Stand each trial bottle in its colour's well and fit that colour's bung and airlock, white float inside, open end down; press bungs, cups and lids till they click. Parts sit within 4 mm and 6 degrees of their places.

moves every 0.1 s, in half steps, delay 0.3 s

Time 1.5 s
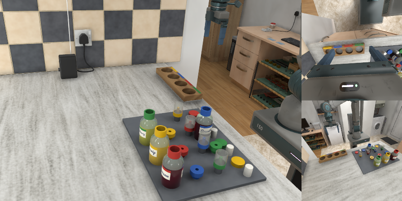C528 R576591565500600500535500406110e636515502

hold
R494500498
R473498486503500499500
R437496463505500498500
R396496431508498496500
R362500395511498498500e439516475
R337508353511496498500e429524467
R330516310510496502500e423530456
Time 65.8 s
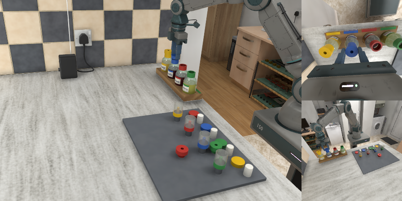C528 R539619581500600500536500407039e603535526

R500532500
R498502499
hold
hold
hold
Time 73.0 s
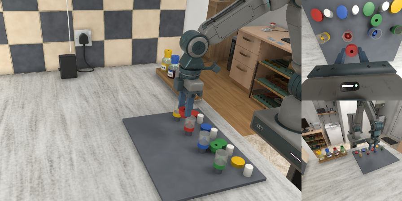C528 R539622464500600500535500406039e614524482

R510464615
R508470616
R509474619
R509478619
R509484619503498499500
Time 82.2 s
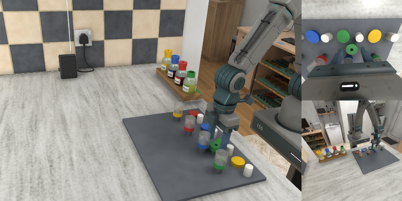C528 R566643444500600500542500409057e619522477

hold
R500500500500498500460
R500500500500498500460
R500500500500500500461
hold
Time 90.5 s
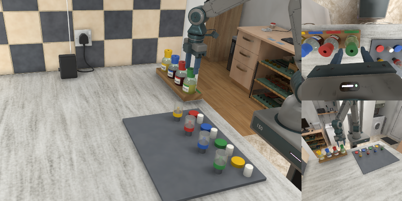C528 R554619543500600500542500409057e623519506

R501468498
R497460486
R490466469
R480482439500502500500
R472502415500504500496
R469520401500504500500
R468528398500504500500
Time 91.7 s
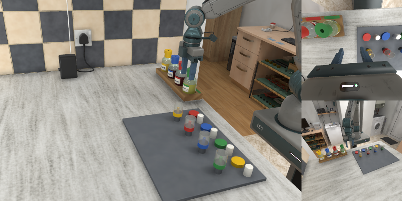C528 R546617516500600500538500408053e623519499

R478532434
R486528456
R492522476
R497516490
R499510497
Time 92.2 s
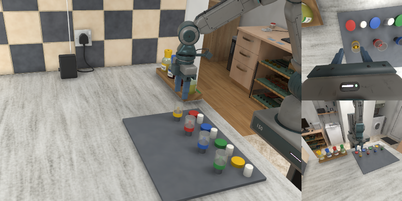C528 R538625494500600500535500406053e615522492

hold
hold
hold
R500514500
R500528500
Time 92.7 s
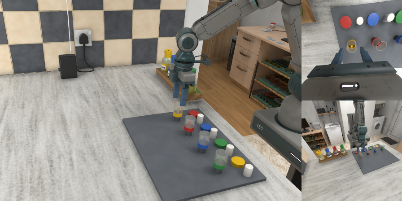C528 R537629490500600500535500406053e613524491

R500538500
R500540500
R500532500
R500522500
R500510500
hold
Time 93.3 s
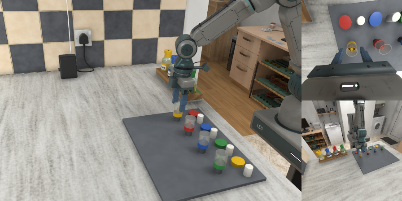C528 R537636490500600500535500406053e609525490

R500500500
hold
R500500500500500500460
R500500500500500500460
R500500500500500500460
R500500500500500500490
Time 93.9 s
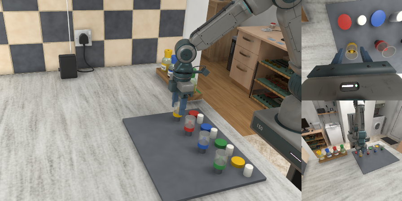C528 R537639490500600500535500406053e608526490

R500496500500500500490
R500482500500500500490
R500462500
R499436502
R499420508
R498420533
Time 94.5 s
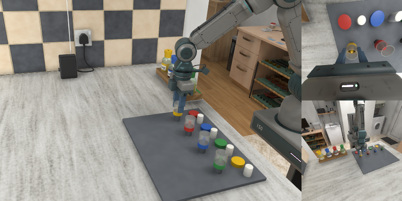C528 R537637490500600500535500406035e608526490

R498432563
R496450590
R496460603
R495468609501500498500
R495470611
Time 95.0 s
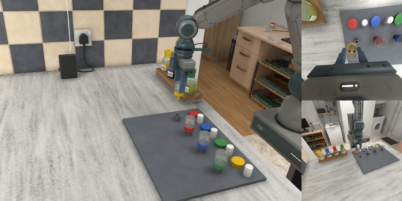C528 R537619499499600500535500406035e616522493

R494474613
R494474613
R494476613
R494478613
R494478613
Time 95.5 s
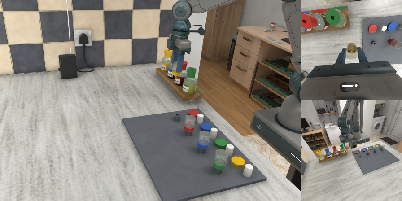C528 R535611527500600500535500406035e615522501

R496480614
R496482614
R493484615
R493486615
R493488615
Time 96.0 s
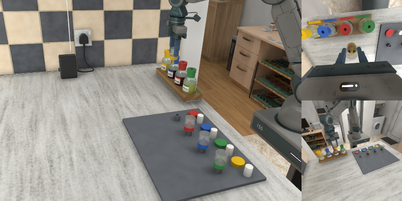C528 R534605556500600500535500406035e609527512

R494490613
R495492611
R494496600
R496502584
R499512555
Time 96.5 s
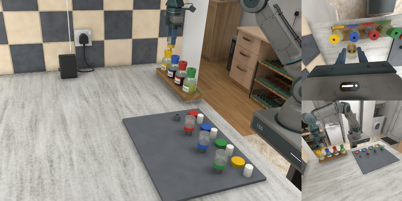C528 R532602585500600500535500406035e601537527

R499516532
R498514512
R499510504500498500500
R500506500
hold
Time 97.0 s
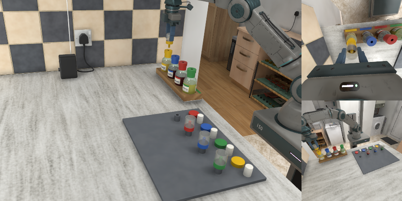C528 R531604601500600500535500406035e596550541

hold
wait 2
R500504500
R498508499
R498510499
R501510498
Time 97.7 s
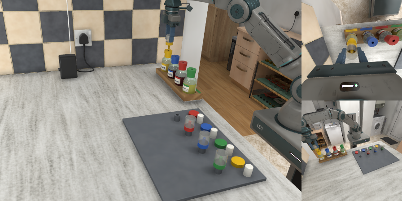C528 R531605601500600500536500407035e595550541

R503512499
R500512500
R500512500
R500512500
R500510500
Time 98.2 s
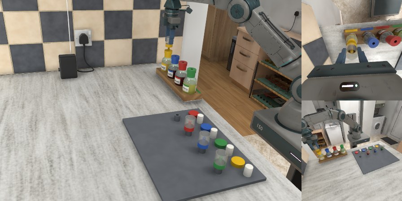C528 R531608601500600500536500407035e595550541

R500510500
R500512500
R500512500
R500512500
R500512500
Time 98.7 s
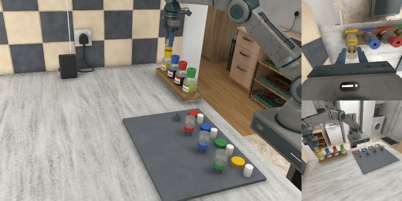C528 R531611601500600500536500407035e595550541

R501514498
R500518500
R500524500
R500528500
R500532500
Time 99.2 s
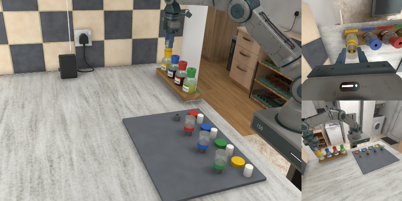C528 R531612601499600500536501407035e595550541

R497502501500500500500
hold
R499502502
R500502500500500500500
hold
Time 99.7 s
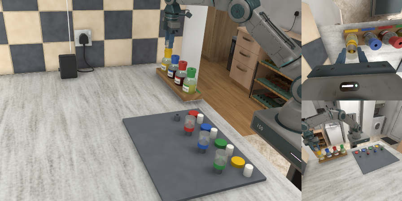C528 R531612601499600500536500407035e595550541

hold
R500502500
R500502500500500500518
R500502500501500498500
hold
hold
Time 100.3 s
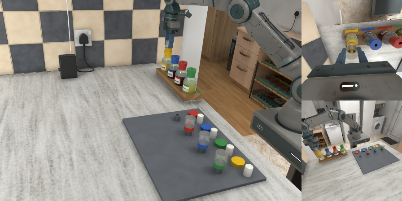C528 R531612601499600500536500407035e595550541

hold
hold
hold
R500482500
R501462498
R501438496
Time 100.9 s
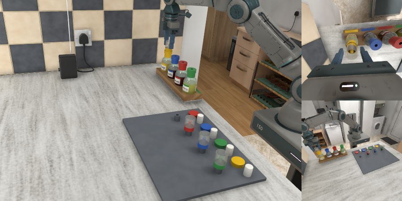C528 R531613601500600500536500407053e595550541

R502428488
R507438460
R510460427
R516482401
R518494389
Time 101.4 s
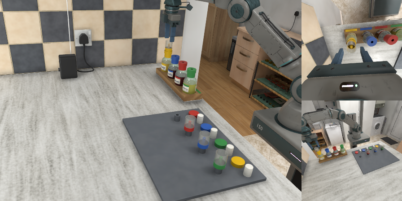C528 R531602601500600500536500407053e596549541

R518504385
R516504384
R516506384
R518508385
R518512385
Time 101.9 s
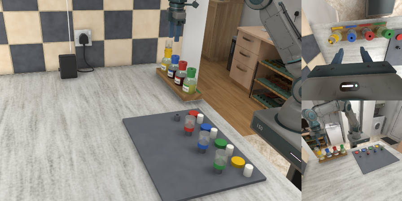C528 R535597577500600500536500407053e605533523

R518512385
R517512387
R515514386
R515518386
R517520387500502500500
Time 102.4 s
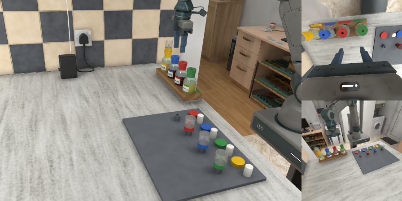C528 R539599547500600500536500407053e617522509

R517520387
R518520385
R515524386
R514526388
R516528389497500501500
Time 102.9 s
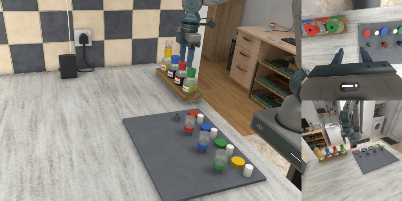C528 R544604518500600501535501406053e626518500

R516528389
R516530389
R516532389
R516534389
R516534389
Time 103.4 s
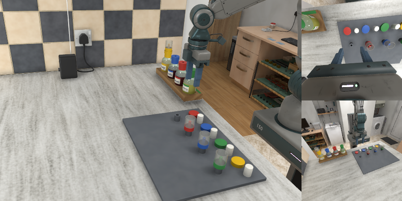C528 R548611489500600500534500406053e629517494

R515536390
R514538394
R514538407
R512538423
R508532450
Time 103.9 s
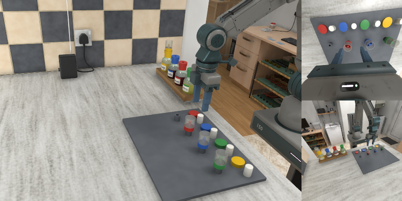C528 R552619461500600500534500406053e625519486

R504526472
R500518489
R499512497
R500506500
hold
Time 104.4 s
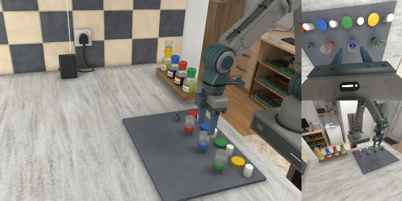C528 R555628444500600500534500406053e620522479

hold
hold
R499512502
R501526503
R501536503
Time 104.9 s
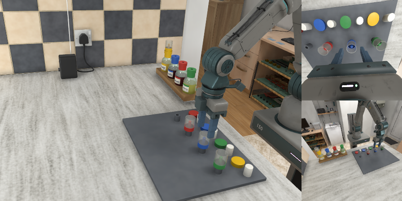C528 R555630443500600500534500406053e619522479

R500538500
R500530500
R500520500
R500510500
hold
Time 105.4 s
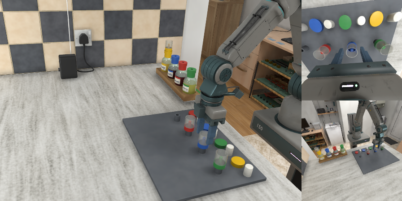C528 R555637444500600500534500406053e616524477

hold
hold
R500498500500500500460
R500500500500500500460
R500500500500500500460
R500500500500500500490
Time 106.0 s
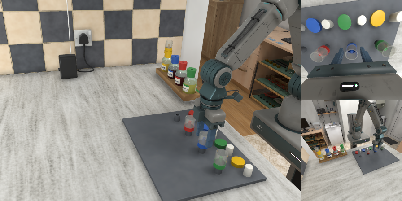C528 R555639444500600500534500406053e615525477

R500490500500500500490
R500474500500500500490
R501450503
R500426504
R498418523
R495430554
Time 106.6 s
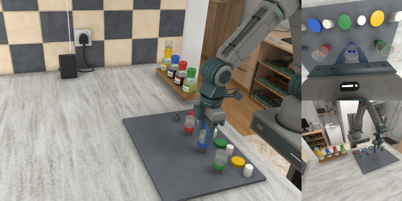C528 R555637443500600500534500406035e616524477

R490448584
R487462602
R488470611
R487474615
R487476615
